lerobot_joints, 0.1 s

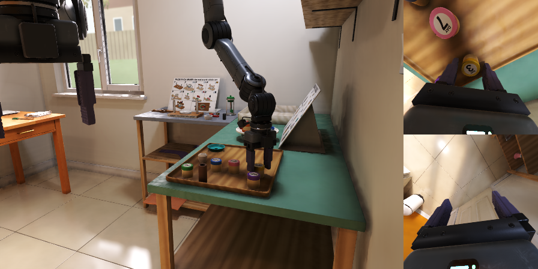R joints 6 2 21 93 -2 -99 -19, 442 -400 306, 0 0 -100, 0 100 0, 94. L joints -2 6 -15 59 -10 -55 6, 326 212 42, 0 0 -100, 29 96 0, 55. Torso joints 778. Base. Camera 834 -465 374, -74 62 -26, 65 76 -2
{"right_j1.pos": 6.1, "right_j2.pos": 2.1, "right_j3.pos": 21.4, "right_j4.pos": 92.9, "right_j5.pos": -2.0, "right_j6.pos": -99.3, "right_j7.pos": -19.5, "right_grip.pos": 100, "left_j1.pos": -2.5, "left_j2.pos": 6.3, "left_j3.pos": -14.7, "left_j4.pos": 59.2, "left_j5.pos": -9.7, "left_j6.pos": -55.0, "left_j7.pos": 5.9, "left_grip.pos": 59, "t1.pos": 777.9, "forward.pos": 0.0, "left.pos": 0.0, "turn_left.pos": 0.0}

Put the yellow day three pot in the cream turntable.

{"right_j1.pos": 6.1, "right_j2.pos": 2.1, "right_j3.pos": 21.4, "right_j4.pos": 92.9, "right_j5.pos": -2.0, "right_j6.pos": -99.3, "right_j7.pos": -19.5, "right_grip.pos": 100, "left_j1.pos": -2.6, "left_j2.pos": 6.4, "left_j3.pos": -14.7, "left_j4.pos": 59.4, "left_j5.pos": -9.7, "left_j6.pos": -55.0, "left_j7.pos": 5.9, "left_grip.pos": 16, "t1.pos": 777.9, "forward.pos": 0.0, "left.pos": 0.0, "turn_left.pos": 0.0}
